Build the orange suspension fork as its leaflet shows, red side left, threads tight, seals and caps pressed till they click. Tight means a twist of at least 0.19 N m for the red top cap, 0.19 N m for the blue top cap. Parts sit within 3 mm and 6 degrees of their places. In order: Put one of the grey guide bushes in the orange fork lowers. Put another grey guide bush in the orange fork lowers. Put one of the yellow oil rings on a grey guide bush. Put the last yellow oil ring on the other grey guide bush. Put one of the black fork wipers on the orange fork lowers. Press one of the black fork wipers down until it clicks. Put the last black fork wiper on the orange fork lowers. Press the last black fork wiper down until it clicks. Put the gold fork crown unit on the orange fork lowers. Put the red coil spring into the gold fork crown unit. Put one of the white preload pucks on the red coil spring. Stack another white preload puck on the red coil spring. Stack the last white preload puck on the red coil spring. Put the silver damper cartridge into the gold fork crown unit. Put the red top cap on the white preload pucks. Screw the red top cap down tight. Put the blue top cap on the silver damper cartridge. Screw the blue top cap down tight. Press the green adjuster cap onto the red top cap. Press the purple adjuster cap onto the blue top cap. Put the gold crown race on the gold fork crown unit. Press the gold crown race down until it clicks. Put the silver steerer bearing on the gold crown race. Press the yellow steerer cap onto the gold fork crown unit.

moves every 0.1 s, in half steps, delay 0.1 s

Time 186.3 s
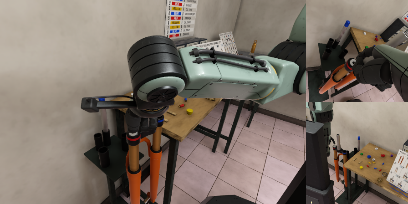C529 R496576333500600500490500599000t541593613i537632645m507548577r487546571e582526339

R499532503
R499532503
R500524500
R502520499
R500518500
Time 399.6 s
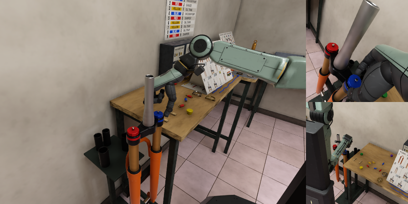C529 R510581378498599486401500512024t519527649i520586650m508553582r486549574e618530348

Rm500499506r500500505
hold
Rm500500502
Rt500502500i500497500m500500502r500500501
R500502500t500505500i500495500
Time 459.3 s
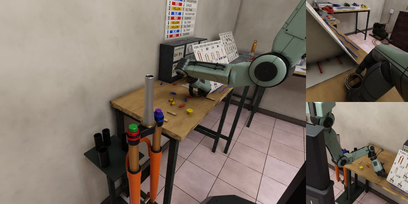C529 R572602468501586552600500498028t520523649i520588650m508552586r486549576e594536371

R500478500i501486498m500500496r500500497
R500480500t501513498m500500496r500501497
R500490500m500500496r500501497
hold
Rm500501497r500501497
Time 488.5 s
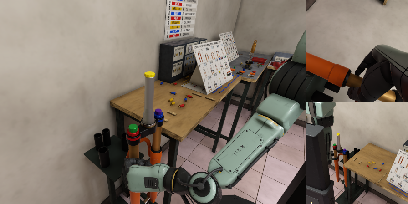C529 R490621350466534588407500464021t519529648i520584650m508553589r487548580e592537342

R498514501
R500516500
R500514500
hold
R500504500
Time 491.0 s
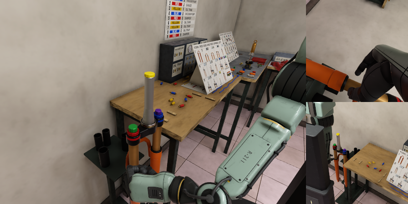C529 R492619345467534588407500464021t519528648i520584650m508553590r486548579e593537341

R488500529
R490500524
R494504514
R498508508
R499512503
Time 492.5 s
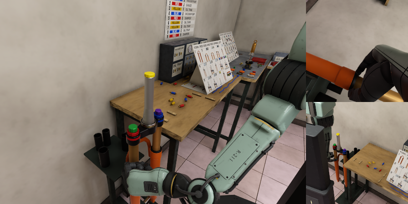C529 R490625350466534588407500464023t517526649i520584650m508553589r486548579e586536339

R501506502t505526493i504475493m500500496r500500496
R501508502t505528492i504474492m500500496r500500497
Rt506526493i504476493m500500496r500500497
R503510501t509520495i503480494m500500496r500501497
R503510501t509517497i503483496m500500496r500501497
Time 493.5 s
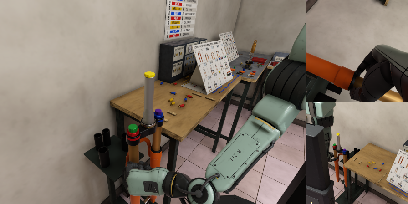C529 R490624350466534588407500464018t515530648i520582650m508552579r486549570e587536339

R503476496i500501500m500500501
R505482488t499498500i499502501
R510492476t500499500r500500501
R516496457t503499500i500502500m500500503r500499504
R521498446t505499501m500498504r500499506
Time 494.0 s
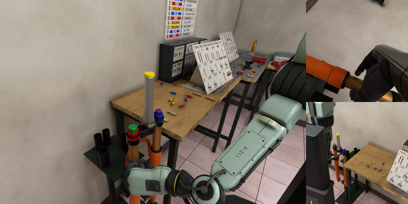C529 R492619345466534588407500464021t514528648i520584650m508552581r486549573e593537341

R516500462m500498505r500499506
Ri500501500m500499504r500500504
R500500500t502500500
Rm500501502r500500501
R503500501t501501500i500499500m500502503r500500501
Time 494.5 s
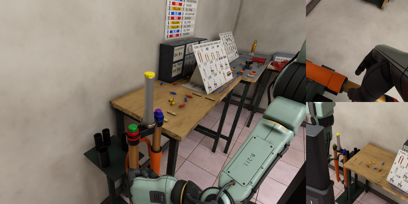C529 R494619340466534588407500464022t519527649i520586650m508550587r486548579e592537339

R522496499t500504500i500497500m500502502
R548494504t500501500i499500500
R562498530i499500500
R565502558t500498500i500501500
R556502579
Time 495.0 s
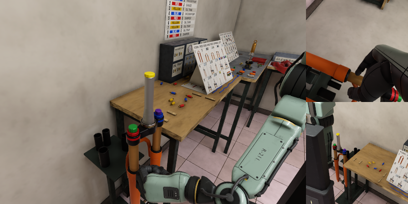C529 R507619346466535588407500464021t519528649i520585650m508552589r486548580e606539348

R542500586
R528502582
R521504568
R512502539
R504502512
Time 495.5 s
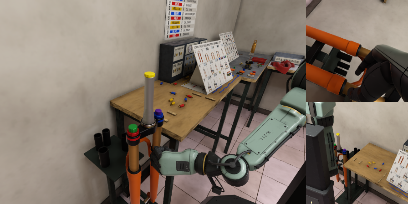C529 R515619365467535588407500464022t519527649i520585650m508552589r486548580e620539356

hold
R499500498
hold
hold
R494500514
R488500529
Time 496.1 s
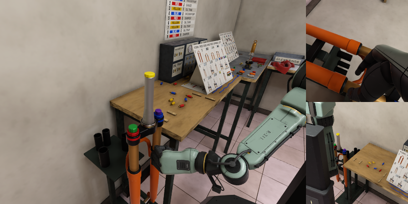C529 R514619365466534588407500464022t519527649i520585650m508552589r486548580e620539356

R488502533
R488502532
R488504529
R490506524
R494510514
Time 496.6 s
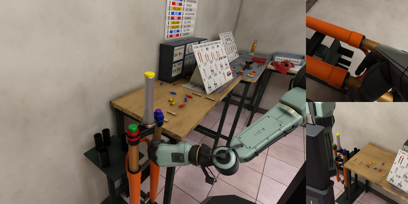C529 R511620374467534588407500464022t519527649i520585650m508552589r486548580e619539354

R498512508
R499508503
hold
hold
hold
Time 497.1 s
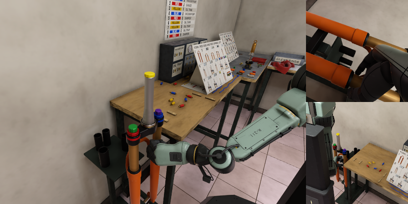C529 R510622376466534588407500464022t519527649i520585650m508552589r486548580e618539354

R500506500t500502500i500497500
R500510500t501508499i501493499r500500499
R500512500t500501500i499500500r500501500
R500512500t501504500i500497500r500501500
R500512500t503510498i501492498m500500497r500500497
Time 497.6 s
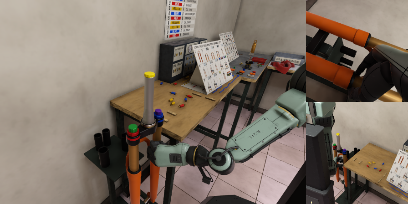C529 R511624376466534588407500464020t516529648i520583650m508552589r486549580e616539353

R500510500t505516497i502485497m500500496
Rt507515497i502487497m500500496r500500496
Rt506512498i502489498m500500496r500500497
Rt506510498i501492498m500500496r500500497
Rt506508499i501493499m500500496r500500497
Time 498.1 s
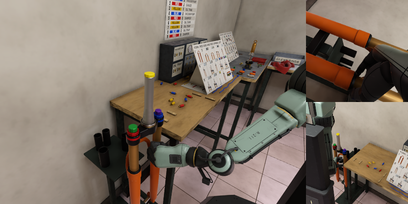C529 R510624375466534588407500464019t514529648i520582650m508553583r486549574e615539353

Rt504506499i500495499m500500498
R501500502t501502500i500498500m500500501r500500501
R501490502t501500500i500499500m500500503r500500502
R501482502t500499500i500501500m500500502
R503476496
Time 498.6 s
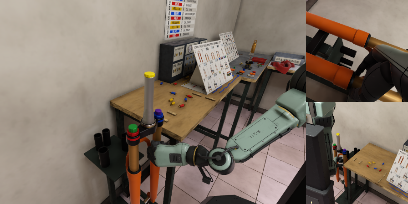C529 R510622376467534588407500464020t515529648i520582650m509552583r486549574e618539354

R508480482t499498500i500502500
R515488465t501496500i499505500m500500502r500500502
R522494447t503496500m500500503r500500503
R526494434t504497500i500504500r500500504
R527494428m499500503
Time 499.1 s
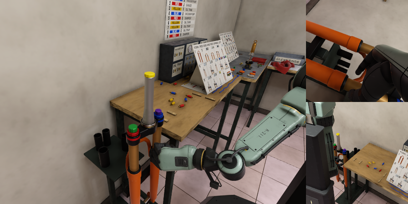C529 R515619364466534588407500464027t517524648i519588650m509552586r486549577e620539357

R525496432m499500503r500500502
R515498460t501500500
R504500486m500500502
hold
hold
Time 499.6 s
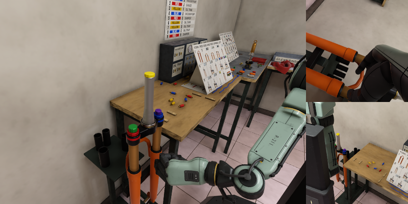C529 R519618354466534588407500464028t519524648i520589650m508552589r486549579e618539357

hold
R500500500
hold
hold
hold
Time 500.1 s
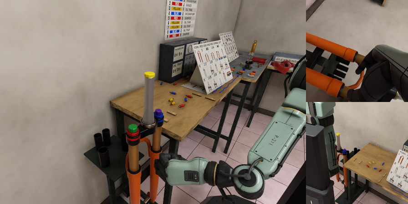C529 R519618355466534588407500464028t519524648i520589650m508552589r486549579e617539357

hold
hold
hold
hold
hold
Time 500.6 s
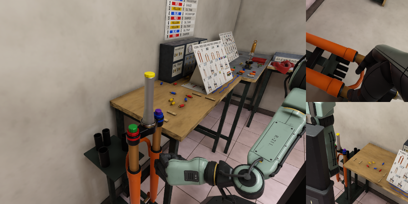C529 R519618355466534588407500464028t519524648i520589650m508552589r486549579e617539357

done
